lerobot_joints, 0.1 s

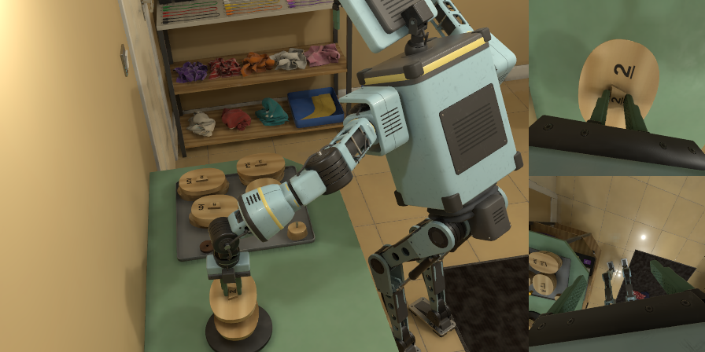R joints 140 19 -77 75 -73 115 -118, 513 -102 462, 0 0 -100, 0 -100 0, 110. L joints 94 124 -104 64 118 -67 -102, -1 819 140, 1 0 -100, -56 -83 0, 25. Torso joints 408. Base. Camera -1004 1352 1395, 66 -44 -61, -60 -79 -8
{"right_j1.pos": 139.8, "right_j2.pos": 18.9, "right_j3.pos": -77.1, "right_j4.pos": 74.6, "right_j5.pos": -72.5, "right_j6.pos": 114.6, "right_j7.pos": -118.0, "right_grip.pos": 100, "left_j1.pos": 94.1, "left_j2.pos": 124.2, "left_j3.pos": -104.4, "left_j4.pos": 64.4, "left_j5.pos": 118.2, "left_j6.pos": -67.0, "left_j7.pos": -101.7, "left_grip.pos": 23, "t1.pos": 407.9, "forward.pos": 0.0, "left.pos": 0.0, "turn_left.pos": 0.0}

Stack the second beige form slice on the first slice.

{"right_j1.pos": 139.8, "right_j2.pos": 18.9, "right_j3.pos": -77.2, "right_j4.pos": 74.5, "right_j5.pos": -72.6, "right_j6.pos": 114.6, "right_j7.pos": -118.1, "right_grip.pos": 100, "left_j1.pos": 97.5, "left_j2.pos": 123.2, "left_j3.pos": -108.4, "left_j4.pos": 59.2, "left_j5.pos": 118.7, "left_j6.pos": -67.0, "left_j7.pos": -106.5, "left_grip.pos": 0, "t1.pos": 407.9, "forward.pos": 0.0, "left.pos": 0.0, "turn_left.pos": 0.0}
